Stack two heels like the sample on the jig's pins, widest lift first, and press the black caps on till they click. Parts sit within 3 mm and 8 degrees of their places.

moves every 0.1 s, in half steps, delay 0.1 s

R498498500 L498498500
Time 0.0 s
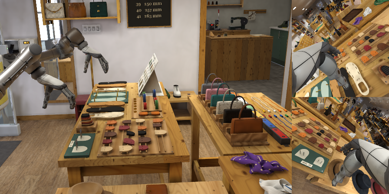C517 R403597558500600500600500496104t509490633i525612635m507613635r489613631e347577484 L426584677500600500400500505104t509510633i525388635m506387635r489387631e362564754

R498496500 L498496500
R498488500e502492502 L498488500e504494498
R498478500e502480502 L496478501e502482500
R496466501e502470502 L496466501e502468500
R496458501e502462502 L496458501e502462500
R496448501e502454502 L498448500e504454498
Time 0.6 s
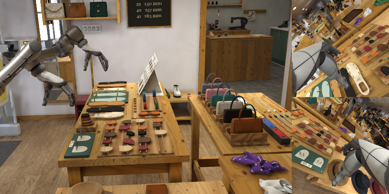C517 R403593558500600500600500496104t509490633i525612635m507613635r489613631e347573484 L426580677500600500400500505104t509510633i525388635m506387635r489387631e362560754

R498442500e504448501 L498442500e505452495
R498442500e504450503 L498444500e504450498
R498448500e504454501 L498448500e504454498
R498452500e502458502 L498450500e504456498
R498454500e502458502 L496452501e504458498
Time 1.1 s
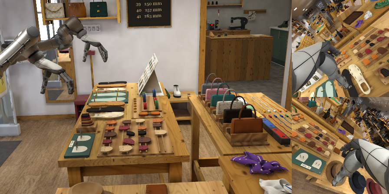C517 R403579558500600500600500496104t509490633i525612635m507613635r489613631e347560484 L426567677500600500400500505104t509510633i525388635m506387635r489387631e362547754

R498454500e502456502 L496454501e502456498
R496460501e502462502 L498460500e502464500
R496462501e502466502 L498462500e504466498
R498458500e502462502 L498458500e504462498
R498454500e502458502 L498454500e504458498
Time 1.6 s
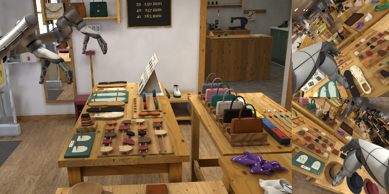C517 R403568558500600500600500496104t509490633i525612635m507613635r489613631e347549484 L426556677500600500400500505104t509510633i525388635m506387635r489387631e362536754

R496452501e502456502 L496452501e504456498
R496452501e502456502 L496452501e504456498
R498452500e502456502 L496452501e502458500
R498454500e502456502 L498454500e504456498
R498452500e502456502 L498452500e504456498
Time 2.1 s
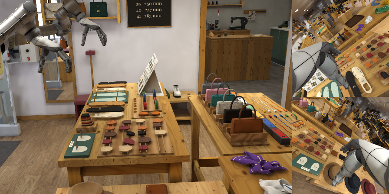C517 R403556558500600500600500496104t509490633i525612635m507613635r489613631e347537484 L426544677500600500400500505104t509510633i525388635m506387635r489387631e362524754

R498450500e502454502 L498450500e504454498
R496450501e502454502 L496450501e504456498
R496456501e502458502 L496456501e502458500
R496464501e500464500 L496464501e502462500
R498476500e500474500 L498476500e502474500
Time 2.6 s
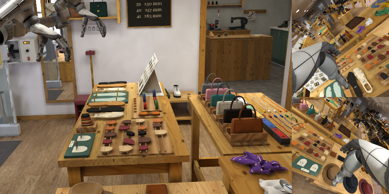C517 R403544558500600500600500496104t509490633i525612635m507613635r489613631e347524484 L426532677500600500400500505104t509510633i525388635m506387635r489387631e362512754

R498486500 L498486500
hold
hold
hold
hold
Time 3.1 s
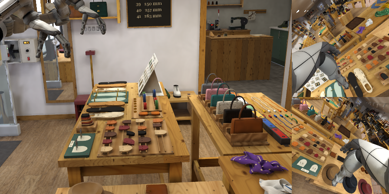C517 R403541558500600500600500496104t509490633i525612635m507613635r489613631e347521484 L426529677500600500400500505104t509510633i525388635m506387635r489387631e362508754

hold
B503497498
B509490494
B518480487
B527470481
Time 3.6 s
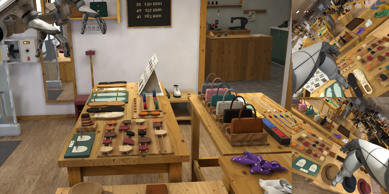C517 R404540556500600499600500495104t509490633i525612635m507613635r489613631e347521482 L428528675500600500400500506104t509510633i525388635m506387635r489387631e364508752

B535461476
B540455473
B542451471
B542451470
B541453471
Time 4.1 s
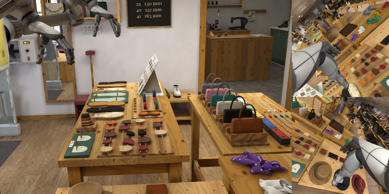C517 R416542519499600500599501485104t509490633i525612635m507613635r489613631e351521455 L451529635500600500401499515104t509510633i525388635m506387635r489387631e392508722

B537458473
B531464478
B524472483
B516483489
hold
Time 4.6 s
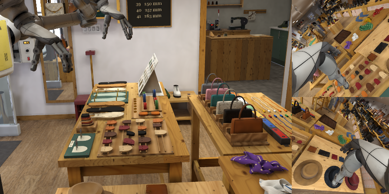C517 R422541487500600500597501477104t509490633i525612635m507613635r489613631e352521427 L466529600500600501403500523104t509510633i525388635m507387635r489387631e415508690

hold
hold
hold
hold
hold
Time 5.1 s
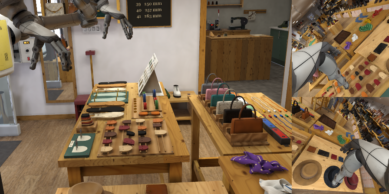C517 R421540489500600500597500477104t509490633i525612635m507613635r489613631e352521425 L466528601500600500403500523104t509510633i525388635m506387635r489387631e418508688

hold
hold
hold
hold
hold
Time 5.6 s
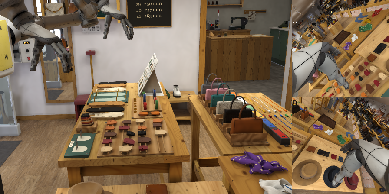C517 R422541487500600500597500477104t509490633i525612635m507613635r489613631e352521425 L466529600500600500403500523104t509510633i525388635m506387635r489387631e418508687

hold
Lr499511501
Lr499545493
Li501500500r500562468
Lr501551444
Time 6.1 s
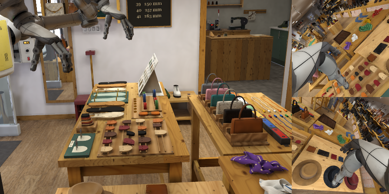C517 R422541487500600500597500477104t509490633i525612635m507613635r489613631e352521425 L467529600500600500403500523104t509510633i525388635m506387635r487421628e418508687

Lr502522452
hold
Lr500499492
Lt500498501i500501500
L496512501t501494501i500504501m500504500
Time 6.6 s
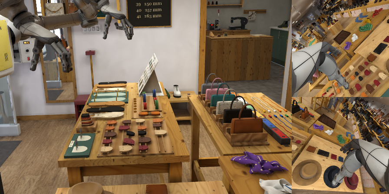C517 R422541487500600500597500477104t509490633i525612635m507613635r489613631e352521425 L466529600500600500403500523104t509510633i526388635m506387635r489457572e418508687

L492532502500498500500t501491501i500507501m500507500
L487562506500496500500t502491500i500510500m500510500
L484592509500494500500i500510500m500510500
L484610509500492500500i500509499m500510500
L482616510500492500500t501497499i500503500m500505500
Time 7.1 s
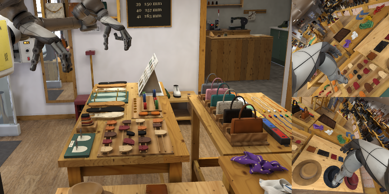C517 R422541487500600500597500477104t509490633i525612635m507613635r489613631e352521425 L464544601500600500402500520082t511498634i526401636m506400635r489456571e416514690

L482616510500492500500i500503500m500504500
L482616508500492500500t501495500
L482614508499494498500t500493500i500504500m500504500
L482614508499494498500t500499500i500501500m500501500e481566506
L482616510500492500500t500497500i500501500m500501500
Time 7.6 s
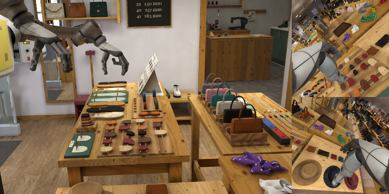C517 R422541487500600500597500477104t509490633i525612635m507613635r489613631e352521425 L461574603500600500401500514069t512492634i526407636m506407635r489456571e412532693

L484614509500492500500t500501500i500499500m500499500
L484614509500492500500
L482614508500494500500i500499500
L482616510499492498500e473566494
L482614510499492498500
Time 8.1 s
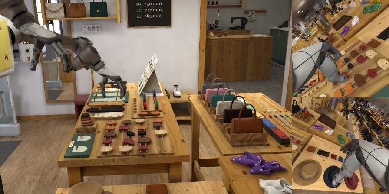C517 R422541487500600500597500477104t509490633i525612635m507613635r489613631e352521425 L457604605499600500400499507070t512492634i526406636m506406635r489456571e406550693

L482614510500492500500
L482614510500492500500
L482614510499494498500e468562485
L482614510499494498500e469558483
L486600509499494498500e473550482
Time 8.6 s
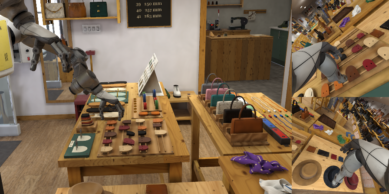C517 R422541487500600500597500477104t509490633i525612635m507613635r489613631e352521425 L453635607500600500400500500070t512492634i526406636m506406635r489456571e397567691

L487576506500494500500e480540483
L493544504e488524489
L494518502e496510495
hold
hold
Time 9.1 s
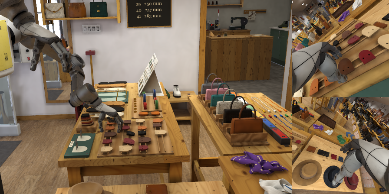C517 R422541487500600500597500477104t509490633i525612635m507613635r489613631e352521425 L451649609500600500400500497070t512492634i526406636m506406635r489456571e393575688

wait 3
L498496501
hold
hold
L500502500
L499516498t501496500i500503500m500504500
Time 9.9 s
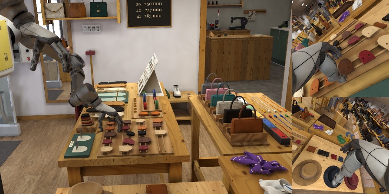C517 R422541487500600500597500477104t509490633i525612635m507613635r489613631e352521425 L451649608500600500400500497070t512492634i526406636m506406635r489456571e393575688

L499528496t501495500i500504500m500505500
L499524498t501495500i500505500m500505500
L500508500499498498500t501496500i500505500m500505500
Lt501496500i500505500m500505500
Lt500499500i500501500m501500500
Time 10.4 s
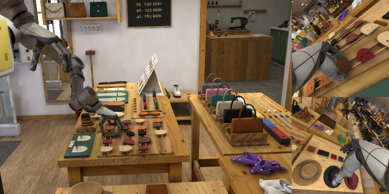C517 R422541487500600500597500477104t509490633i525612635m507613635r489613631e352521425 L451653608500600500400500497061t512488634i526411636m506411635r489456571e392578686

Lt500494500i500501500m500501500r500500499
L498496501t501489499i499503499m500503499r500500497
L498480501t501489499i499504500m500505499
L498458501t501490499i499506500m500506499r500500497
L497430499t500490499i500507500m500507499r500500497e520466515
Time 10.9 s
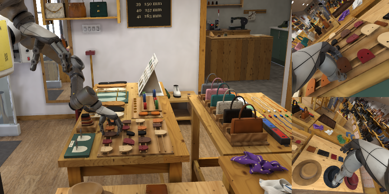C517 R422541487500600500597500477104t509490633i525612635m507613635r489613631e352521425 L451652608500600500400500496059t513486634i526411635m507412635r489456569e392577686

L492412494t500490499r500500497e525460513
L472424471t500490499m500506499r500499497
L451452447t500489499r500499497
L434478429t500489499r500499497
L431492424t501489499r500499497e508546442
